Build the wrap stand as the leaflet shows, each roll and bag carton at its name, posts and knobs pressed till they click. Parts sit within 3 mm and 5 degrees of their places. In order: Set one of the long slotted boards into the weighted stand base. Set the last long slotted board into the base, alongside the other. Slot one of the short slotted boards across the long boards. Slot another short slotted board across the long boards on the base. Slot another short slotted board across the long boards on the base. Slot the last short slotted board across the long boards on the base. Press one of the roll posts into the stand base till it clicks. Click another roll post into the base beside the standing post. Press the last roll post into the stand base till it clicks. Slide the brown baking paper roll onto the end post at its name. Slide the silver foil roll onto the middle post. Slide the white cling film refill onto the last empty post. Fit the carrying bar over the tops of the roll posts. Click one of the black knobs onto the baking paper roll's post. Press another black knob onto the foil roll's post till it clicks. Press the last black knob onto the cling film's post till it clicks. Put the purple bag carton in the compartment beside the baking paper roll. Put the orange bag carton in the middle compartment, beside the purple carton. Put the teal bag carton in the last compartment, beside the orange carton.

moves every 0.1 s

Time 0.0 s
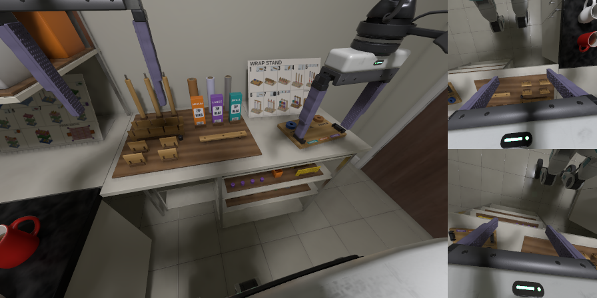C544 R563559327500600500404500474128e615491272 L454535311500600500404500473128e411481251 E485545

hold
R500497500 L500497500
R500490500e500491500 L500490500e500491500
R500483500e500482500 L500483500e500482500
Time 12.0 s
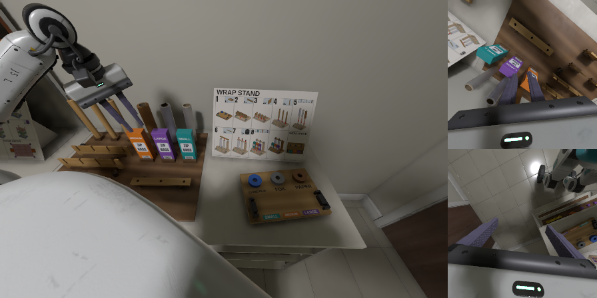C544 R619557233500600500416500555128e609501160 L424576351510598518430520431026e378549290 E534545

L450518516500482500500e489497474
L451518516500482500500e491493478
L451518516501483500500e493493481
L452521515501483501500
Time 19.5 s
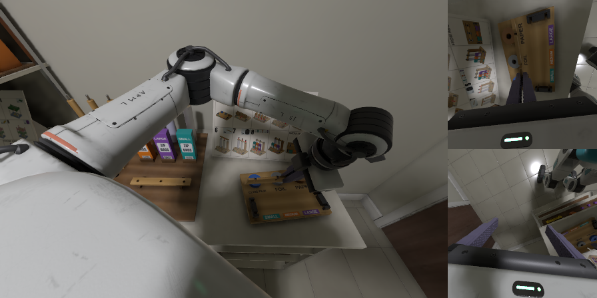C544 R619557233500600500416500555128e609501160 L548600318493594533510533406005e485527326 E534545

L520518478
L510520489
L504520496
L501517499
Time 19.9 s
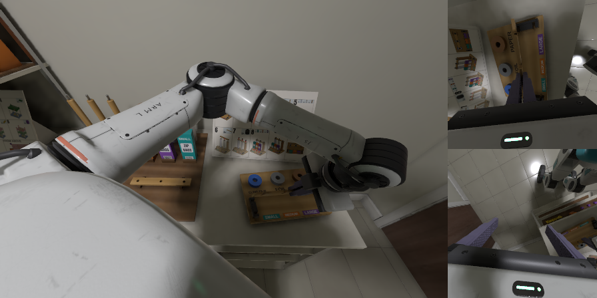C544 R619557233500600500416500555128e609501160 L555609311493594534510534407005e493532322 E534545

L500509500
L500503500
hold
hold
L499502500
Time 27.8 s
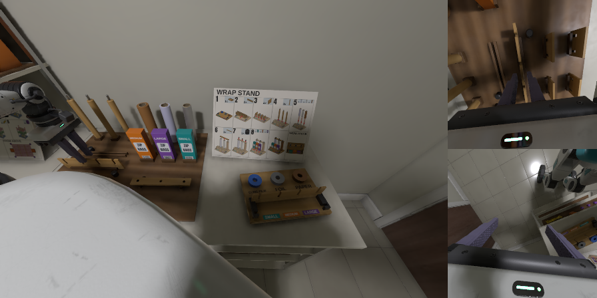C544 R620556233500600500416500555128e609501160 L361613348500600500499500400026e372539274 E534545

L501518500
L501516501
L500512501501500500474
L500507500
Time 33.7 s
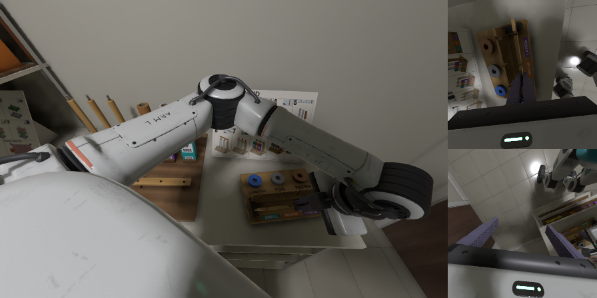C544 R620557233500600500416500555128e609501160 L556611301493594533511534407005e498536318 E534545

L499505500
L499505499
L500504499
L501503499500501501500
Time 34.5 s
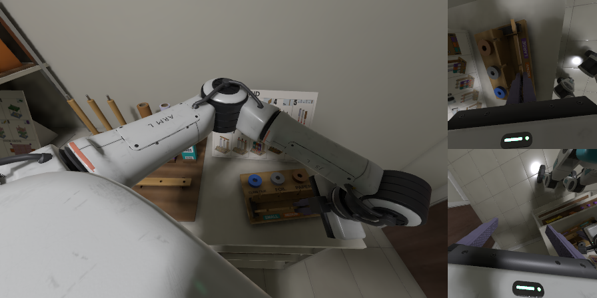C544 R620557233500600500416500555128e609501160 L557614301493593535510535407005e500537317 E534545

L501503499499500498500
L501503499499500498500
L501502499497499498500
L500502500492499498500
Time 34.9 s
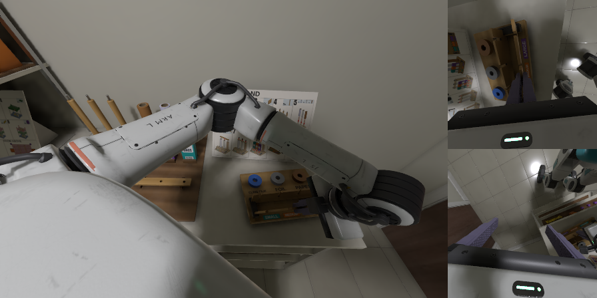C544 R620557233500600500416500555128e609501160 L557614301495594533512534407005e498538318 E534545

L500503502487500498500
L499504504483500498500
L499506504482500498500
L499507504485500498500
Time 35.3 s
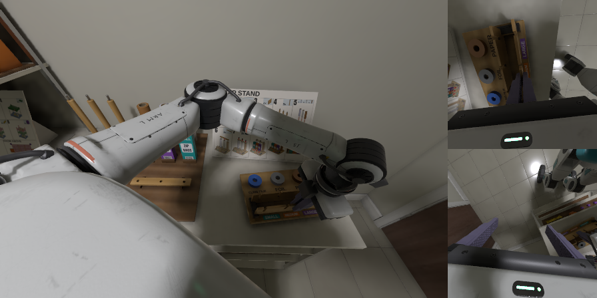C544 R620557233500600500416500555128e609501160 L556616302498599511512511401005e489541325 E534545

L499506503489500499500
L500504502494500499500
L500503501
L500502500
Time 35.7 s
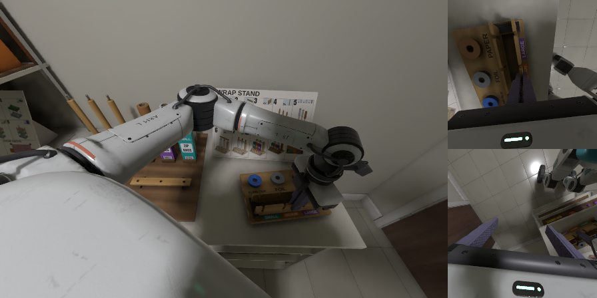C544 R620557233500600500416500555128e609501160 L556618303500600500512500401005e485544327 E534545

hold
hold
L500502500500500500517
hold
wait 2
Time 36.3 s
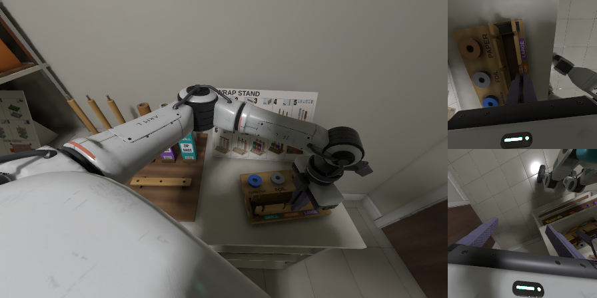C544 R620557233500600500416500555128e609501160 L556618303500600500512500401017e485544327 E534545

hold
hold
L500494500
L500485500
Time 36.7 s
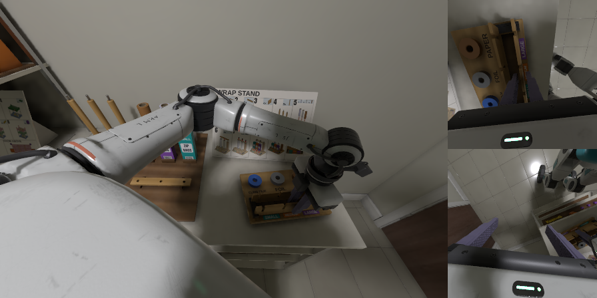C544 R620557233500600500416500555128e609501160 L556617303500600500512500401022e485544327 E534545

L496478502
L489474505
L477479510500501500504
L463488515
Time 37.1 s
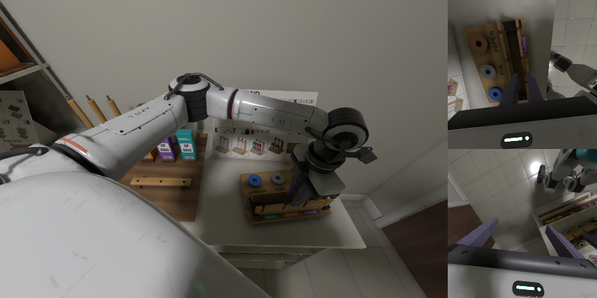C544 R620557233500600500416500555128e609501160 L551608305500600501512501401022e480539330 E534545

L454495519
L451497520500501501500
L450498519
L449498517500501501500
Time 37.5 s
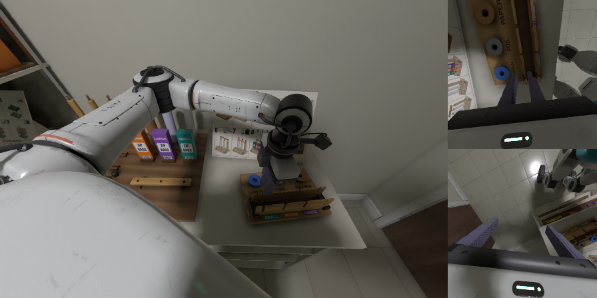C544 R620557233500600500416500555128e609501160 L530606313500600501510501401026e458538336 E534545

L448499514
L448500511499501501500
L447501510499502501500
L447502509
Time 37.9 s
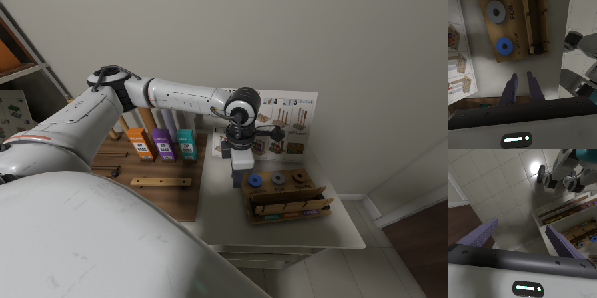C544 R620557233500600500416500555128e609501160 L507605318500600500508500400026e433538335 E534545

L447502508500501501500e444498485
L447501507e444495480
L447501507500501501500
L447502508
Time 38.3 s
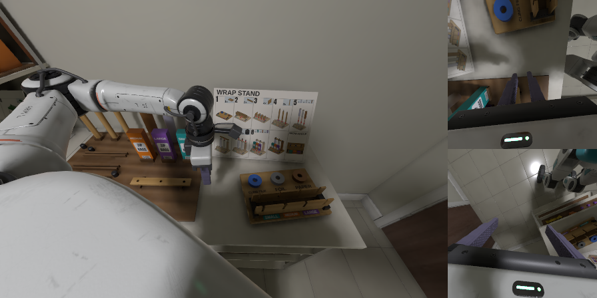C544 R620557233500600500416500555128e609501160 L486606321500600501507501400026e408537326 E534545

L447502509500501500500
L447501508
L447501507500501501500
L447502508
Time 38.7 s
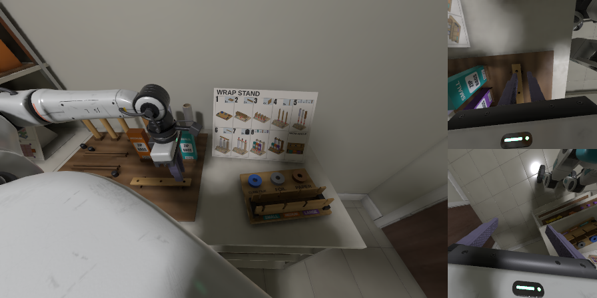C544 R620557233500600500416500555128e609501160 L460607325501600501505501400026e386537306 E534545

L447502509500501501500
L447501508500501501500e474499453
L447501507500501501500e479501454
L447501508500501501500e483501456
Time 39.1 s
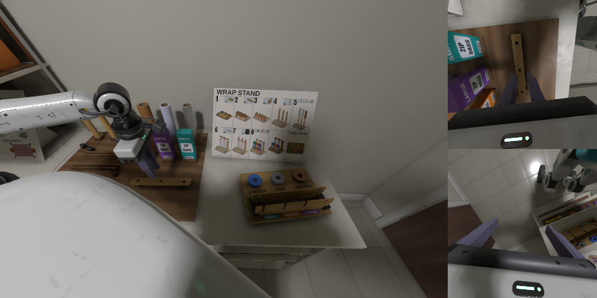C544 R620556233500600500416500555128e609501160 L436607328500600500504500400026e375536284 E534545

L447501508500502500500
L447502508
L447502507500501501500
L447502505e497500475
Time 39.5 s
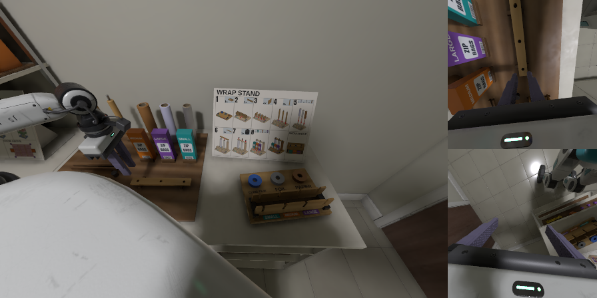C544 R620557233500600500416500555128e609501160 L413608331501600500502500400026e371535268 E534545

L447502502500501501500e498501476
L447503499500502501500e498501475
L448504495e499501476
L451505492
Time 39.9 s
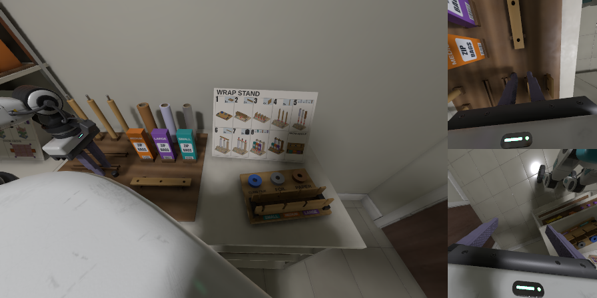C544 R620557233500600500416500555128e609501160 L390609330501600500500500400026e370536257 E534545

L459504492500501501500
L471503494
L484502497
L494501499
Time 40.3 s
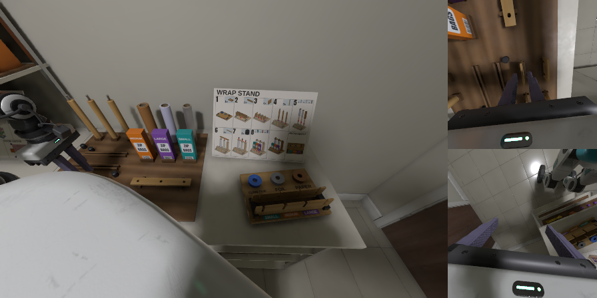C544 R620557233500600500416500555128e609501160 L376611327500600500499500400026e370536252 E534545

L499500500
hold
hold
L500506500
L500513500
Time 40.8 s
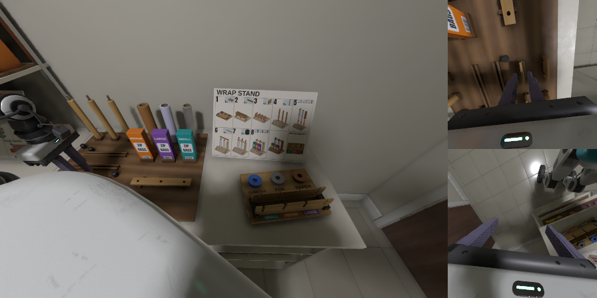C544 R620557233500600500416500555128e609501160 L376612327500600500499500400026e370536253 E534545

L500517501
L501518501e499506501
L501515500e499506501
L500512500500500500474e501505500
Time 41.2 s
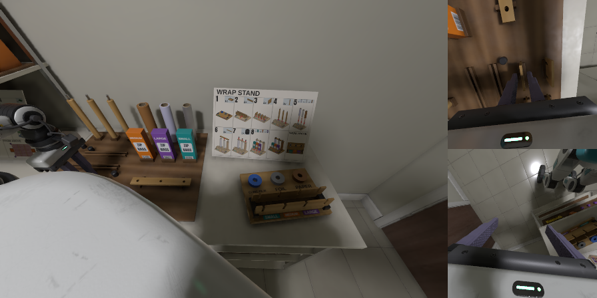C544 R620556233500600500416500555128e609501160 L376619327500600500499500400026e370537254 E534545

L500507500e500502500
L500503500
hold
hold
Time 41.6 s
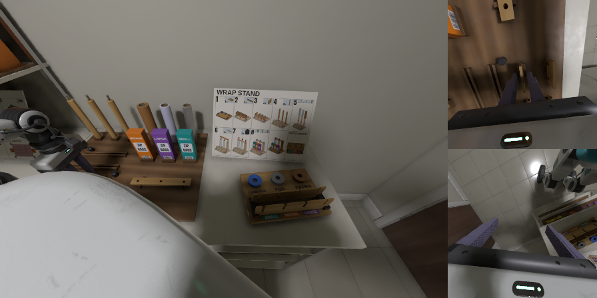C544 R620557233500600500416500555128e609501160 L376621327500600500499500400026e370538254 E534545

hold
L500500500
hold
hold
L500491500
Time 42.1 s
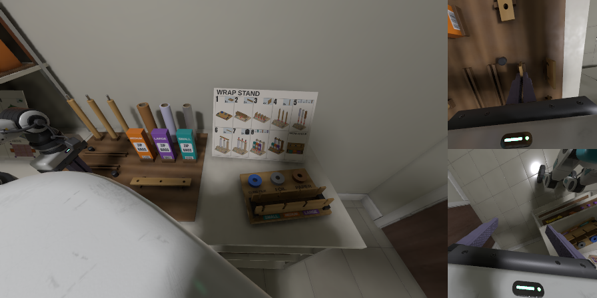C544 R620557233500600500416500555128e609501160 L376621327500600500499500400005e370538254 E534545

L501481500
L505473500500499500500
L511471499500497500500
L526479497500494500500e500498498
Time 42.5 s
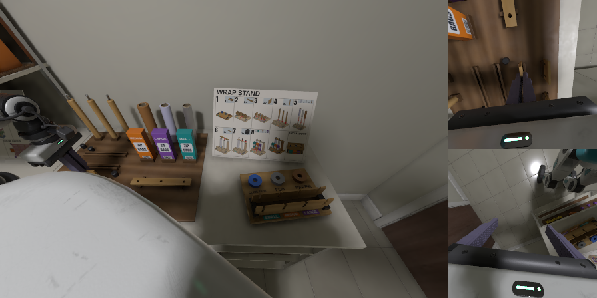C544 R620557233500600500416500555128e609501160 L378611327500600500501500400005e370535253 E534545

L541488496500491500500e500501504
L550493496500488500500e499502508
L553496496500487499500
L554496495500487499500
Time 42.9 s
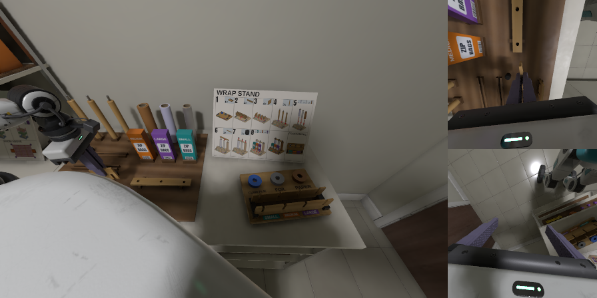C544 R620557233500600500416500555128e609501160 L399607326499600501518501402005e370536256 E534545

L554496495499487499500
L554496495500487499500e503503532
L554496495500487499500e505505537
L554495495500487499500e507503541
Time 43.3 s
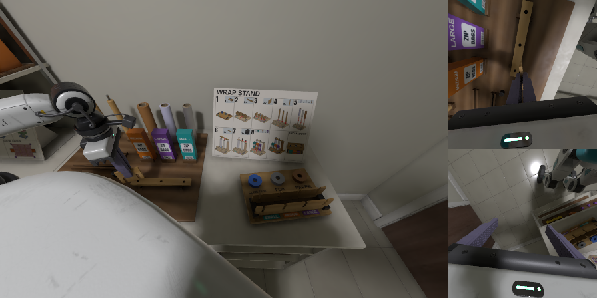C544 R620557233500600500416500555128e609501160 L423605324499600500536501407005e371536269 E534545

L554495496500487499500e511501547
L554496495500486499500e517503552
L554496495500486499500
L554495495500487499500
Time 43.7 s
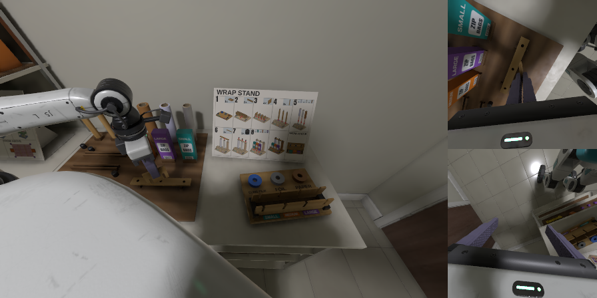C544 R620557233500600500416500555128e609501160 L446603322499600500554501416005e378537292 E534545

L554495495500487499500
L554496495499486500500
L554496495499486499500
L554496495500487499500
